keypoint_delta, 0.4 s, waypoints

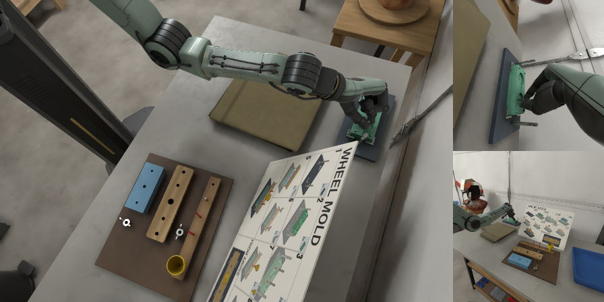R 300 654 357, 42 78 -46, 82 -13 55, 0, tips 20 46 149, 22 67 150, 8 53 78, -14 51 69. Base. Camera 714, -9 91 40, 99 10 0

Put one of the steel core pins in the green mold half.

R500503500500499500500499500t501507498i501494498m500500500r500500500 B500500500
